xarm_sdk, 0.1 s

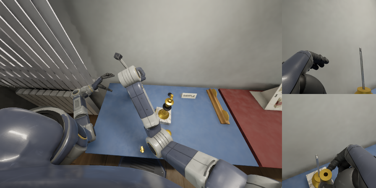R 507 188 1066, 28 49 -82, 86 -51 -1, 11, tips 15 29 124, 15 64 125, 7 45 62, -11 42 56, -22 42 51. L 521 370 942, 47 -76 -45, -70 -1 -71, 96, tips 15 12 123, 21 -106 124, 4 -106 125, -13 -107 122, -28 -104 102. Base. Head 16 53. Camera 104 22 1475, 57 16 -81, 27 -96 0
right.set_servo_cartesian([506.7, 188.0, 1066.0, -179.6, -34.8, 59.3])
right.set_gripper_position(94)
right.move_thumb(15.1, 28.9, 124.0)
right.move_index(15.1, 63.9, 125.0)
right.move_middle(6.9, 45.1, 62.4)
right.move_ring(-10.5, 42.2, 56.0)
right.move_little(-22.1, 42.0, 51.1)
left.set_servo_cartesian([521.1, 370.3, 942.5, -122.2, -32.6, -129.8])
left.set_gripper_position(850)
left.move_thumb(15.0, 12.0, 123.1)
left.move_index(21.1, -105.7, 124.2)
left.move_middle(4.0, -106.2, 125.3)
left.move_ring(-12.5, -106.9, 121.5)
left.move_little(-28.2, -104.4, 102.2)
base.move(0.0, 0.0, 0.0)
head.move(15.5, 53.5)

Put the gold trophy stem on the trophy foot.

right.set_servo_cartesian([544.2, 193.1, 1097.9, -180.0, -34.8, 51.6])
right.set_gripper_position(0)
right.move_thumb(16.0, 43.4, 119.6)
right.move_index(17.1, 49.0, 120.1)
right.move_middle(6.9, 45.2, 62.3)
right.move_ring(-10.3, 42.1, 56.0)
right.move_little(-21.5, 41.5, 51.1)
left.set_servo_cartesian([521.0, 370.1, 942.6, -122.1, -32.5, -129.8])
base.move(0.1, -0.1, 0.0)
